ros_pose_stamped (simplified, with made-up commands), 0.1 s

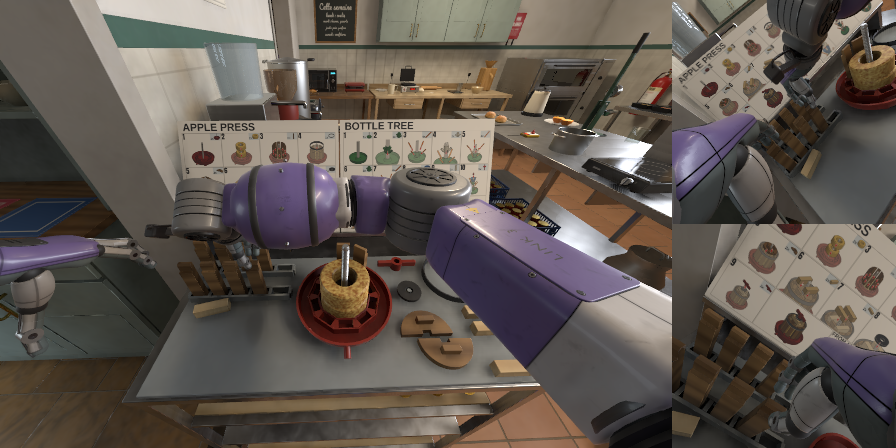R 518 98 153, 0 0 -100, 98 -19 0, 23, tips 15 28 125, 24 65 125, 6 66 125, -10 40 66. L 392 274 230, 0 0 -100, -87 49 0, 96, tips 15 24 116, 21 -118 116, 4 -118 118, -13 -119 114. Base. Head -12 38. Camera 137 -17 518, 77 -16 -61, -21 -98 0
right_pose: {position: {x: 0.5176, y: 0.0982, z: 0.1529}, orientation: {x: -0.770, y: -0.638, z: 0.000, w: 0.003}}
right_gripper: {position: 0.0228}
right_thumb: {thumb_x: 0.0147, thumb_y: 0.0278, thumb_z: 0.1246}
right_index: {index_x: 0.0238, index_y: 0.0655, index_z: 0.1253}
right_middle: {middle_x: 0.0064, middle_y: 0.0657, middle_z: 0.1249}
right_ring: {ring_x: -0.0100, ring_y: 0.0401, ring_z: 0.0664}
left_pose: {position: {x: 0.3924, y: 0.2742, z: 0.2296}, orientation: {x: 0.503, y: -0.864, z: -0.001, w: 0.001}}
left_gripper: {position: 0.0960}
left_thumb: {thumb_x: 0.0154, thumb_y: 0.0241, thumb_z: 0.1159}
left_index: {index_x: 0.0209, index_y: -0.1180, index_z: 0.1165}
left_middle: {middle_x: 0.0040, middle_y: -0.1181, middle_z: 0.1177}
left_ring: {ring_x: -0.0126, ring_y: -0.1192, ring_z: 0.1145}
base: {forward: 0.0000, left: 0.0000, turn_left: 0.000}
head: {pan: -0.210, tilt: 0.662}

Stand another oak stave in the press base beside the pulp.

right_pose: {position: {x: 0.5168, y: 0.0994, z: 0.1339}, orientation: {x: -0.782, y: -0.623, z: 0.001, w: 0.003}}
right_gripper: {position: 0.0230}
right_thumb: {thumb_x: 0.0148, thumb_y: 0.0272, thumb_z: 0.1238}
right_index: {index_x: 0.0238, index_y: 0.0648, index_z: 0.1252}
right_middle: {middle_x: 0.0064, middle_y: 0.0650, middle_z: 0.1249}
right_ring: {ring_x: -0.0100, ring_y: 0.0399, ring_z: 0.0658}
left_pose: {position: {x: 0.3925, y: 0.2737, z: 0.2298}, orientation: {x: 0.503, y: -0.864, z: -0.001, w: 0.001}}
left_thumb: {thumb_x: 0.0147, thumb_y: 0.0243, thumb_z: 0.1163}
left_index: {index_x: 0.0210, index_y: -0.1178, index_z: 0.1165}
left_middle: {middle_x: 0.0033, middle_y: -0.1182, middle_z: 0.1175}
left_ring: {ring_x: -0.0129, ring_y: -0.1194, ring_z: 0.1145}
base: {forward: -0.0001, left: -0.0001, turn_left: 0.000}
head: {pan: -0.208, tilt: 0.663}
